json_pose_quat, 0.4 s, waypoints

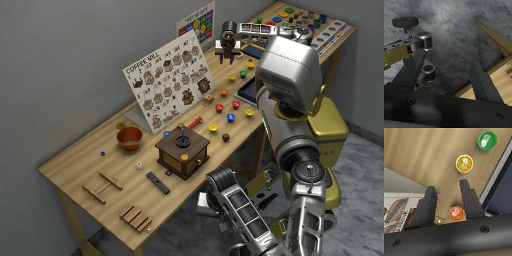R 125 -606 142, -5 -32 -95, -99 16 0, 34. L 301 260 183, 0 0 -100, 97 -26 0, 63. Base. Camera 430 829 1140, -7 -71 -70, -99 10 0
{"right": {"position": [0.125, -0.606, 0.142], "rotation": [0.126, 0.640, -0.750, 0.106], "gripper": 0.034}, "left": {"position": [0.301, 0.260, 0.183], "rotation": [0.002, 0.794, 0.608, 0.000], "gripper": 0.063}, "base": [0.000, 0.000, 0.000]}

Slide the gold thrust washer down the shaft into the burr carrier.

{"right": {"position": [0.041, -0.713, 0.102], "rotation": [0.179, 0.519, -0.828, 0.110]}}
